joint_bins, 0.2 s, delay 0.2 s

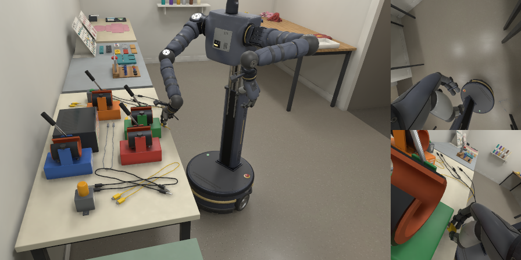R joints 65 -1 -108 53 -108 99 10, 499 -91 843, 17 -11 -98, -56 -83 0, 11, tips 14 33 124, 23 61 125, 5 58 124, -10 43 56, -22 42 51. L joints 114 69 -118 96 -74 97 -67, 440 372 1131, -23 -63 -74, 14 -77 62, 30, tips 15 -24 124, 23 -69 125, 6 -69 125, -10 -40 66, -21 -39 60. Torso joints 830. Base. Camera 1503 1018 1711, -65 -56 -52, -67 74 4

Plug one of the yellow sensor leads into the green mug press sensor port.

128 127 128 123 128 127 124 0 128 128 128 128 128 128 128 127 127 128 128 128 128 128 128 128 128 128 128 128 128 128 78 128 128 128 128 128 128 128 128 128 128 128 128 128 128 128 128 128 128 128
